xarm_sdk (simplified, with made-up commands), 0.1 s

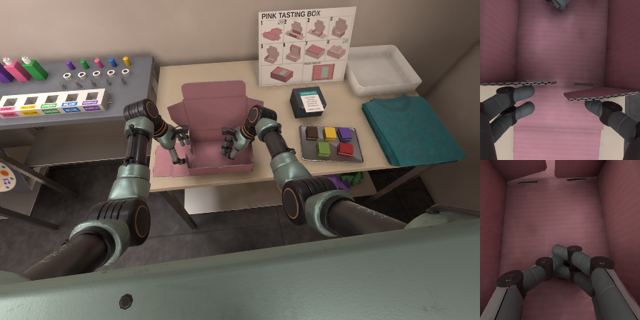R 565 -9 18, 4 54 -84, 100 -6 1, 0, tips 0 -4 143, 12 -2 144, -12 -3 138. L 565 142 49, -1 -32 -95, -100 4 0, 59, tips 0 38 136, 12 -38 138, -12 -38 139. Base. Camera 114 -7 747, 49 -6 -87, -13 -99 0
right.set_servo_cartesian([564.8, -9.4, 17.6, 179.0, -32.5, 87.1])
right.set_gripper_position(0)
right.move_thumb(0.0, -4.0, 142.6)
right.move_index(11.5, -1.7, 143.9)
right.move_middle(-11.5, -2.8, 138.1)
left.set_servo_cartesian([565.4, 142.3, 49.4, 180.0, -18.6, -92.5])
left.set_gripper_position(400)
left.move_thumb(0.0, 38.3, 136.0)
left.move_index(11.5, -37.8, 138.3)
left.move_middle(-11.5, -38.5, 138.5)
base.move(0.0, 0.0, 0.0)

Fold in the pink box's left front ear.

right.set_servo_cartesian([556.8, -13.0, -3.2, 180.1, -32.1, 86.6])
right.set_gripper_position(1)
right.move_thumb(0.0, 18.1, 129.0)
right.move_index(11.5, -17.9, 134.4)
right.move_middle(-11.5, -11.8, 136.4)
left.set_servo_cartesian([567.3, 109.4, 48.0, 179.8, -25.5, -92.5])
left.set_gripper_position(396)
left.move_thumb(0.0, 38.3, 135.9)
left.move_middle(-11.5, -38.4, 138.6)
base.move(0.0, 0.1, 0.0)
